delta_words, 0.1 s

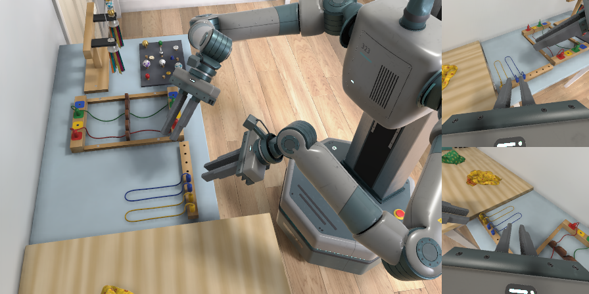R -131 826 724, -47 64 -60, -79 0 61, 21. L -25 840 607, -74 66 14, 19 0 98, 21. Base. Camera 1723, 0 77 63, 100 -1 0

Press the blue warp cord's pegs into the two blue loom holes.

R right 58 down 20 near 27 ccw 7 tipright 1 L right 5 down 5 near 48 ccw 5
